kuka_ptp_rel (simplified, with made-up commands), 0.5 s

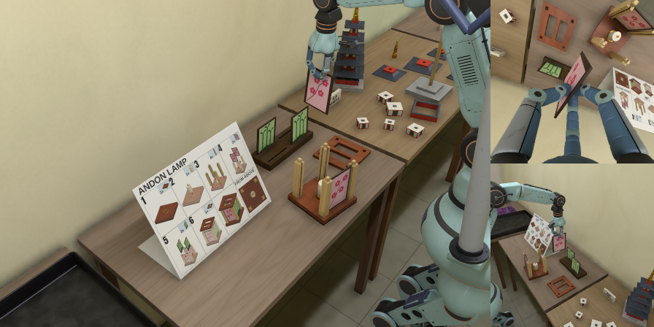R joints 2 16 85 0 69 -86, 510 -19 364, 4 0 -100, 10 99 0, 0, tips 0 -10 147, 5 4 146, -5 4 146. Torso joints 278. Base. Camera -212 1126 1104, 52 -57 -63, -75 -66 -2

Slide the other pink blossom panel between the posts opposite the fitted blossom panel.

PTP_REL {A1 -7.34, A2 -9.78, A3 14.41, A4 -1.37, A5 -4.53, A6 -26.99}
GRIP(5.6)
